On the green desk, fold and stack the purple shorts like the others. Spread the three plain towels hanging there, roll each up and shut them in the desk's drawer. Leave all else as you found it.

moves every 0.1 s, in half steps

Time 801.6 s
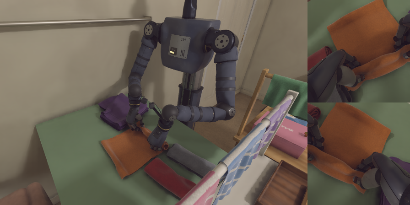C532 R486654425548587509431543442008t515535625i521558626m504558625r488555622l472556609e470616515 L508654398517587546569456558010t515466625i521441626m504440625r488441622l472441609e593614413

R497498497489500512500r500507499l500507500 L496500499491500512500t499505500i500496500m500496500
R498498498489500512500t499494500i500505500m500506500r500507500l501507500 L497500497489500512500t499506500i500496500m500496500r500496500l501495500
R498498498491500510500t499495500i500504500m500504500 L497498497489500512500i500497500r500496500l501496500
R498498498491500510500t499493499i500505500m500504500r500505500l500505500 L498498498491500510500t500503500i500497500m500497500r500496500l500496500
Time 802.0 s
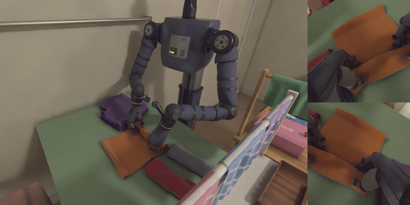C532 R485654424540592502428533439020t515529624i521564625m504564625r488564622l473566609e471616518 L507654397509592539573468560022t515472625i521436625m504435625r488436622l473434609e597615415

R497500497490500510500t500496500m500503500r500504500l500504500 L497500497491500510500t500502500i500497500m500497500r500496500l500496500
R497500497491500510500t500497500i500503500m500504500r500504500l500504500 L497500497491500510500t500502500i500496500m500496500r500496500l500496500
R497500497491500510500t500497500i500504500m500504500r500505500l500505500 L497500497491500510500t500502500l500497500
R497500497491500510500m500504500 L496500499491500510500t500504500i500496500m500496500r500497500l500496500
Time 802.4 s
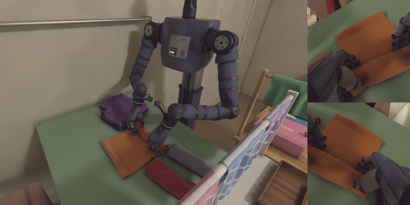C532 R484654423532595495425522437029t515525624i521569625m504569625r488569622l472571609e471617520 L506654396501595533575477562028t515475625i521432625m504431625r488431622l473429609e601615417

R496500499491500510500t500497500i500503500m500503500r500504500l500504500 L497500497491500510500r500497500
R498500498491500510500i500502500m500502500e496500509 L498500498491500510500t500503500i500497500m500497500r500497500l500497500
R498500498491500510500t500497500i500503500m500503500r500503500l500503500 L498500498491500510500t500503500i500497500m500497500r500497500l500497500
R497500497491500510500 L498500498491498510500t501503500
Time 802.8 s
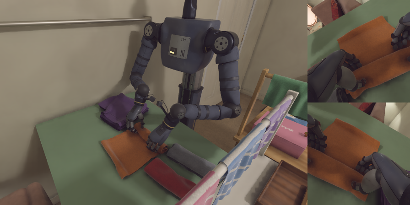C532 R483654423524596489424512436036t515521624i521572626m504572625r488573622l472575609e471617522 L505654396494596526577488563036t514478625i521428626m504427625r487427622l473425609e604616420

R496500499492500508500t500497500i500503500m500503500r500503500l500503500 L498500500491498510500t501504500i500497500m500497500r500497500l500497500
R498500500492500508500 L498500500491500510500t501504500
R500500500492500508500t500498500 L498500500492500508500
R500500500494500507500 L500500500495500505500t500502500
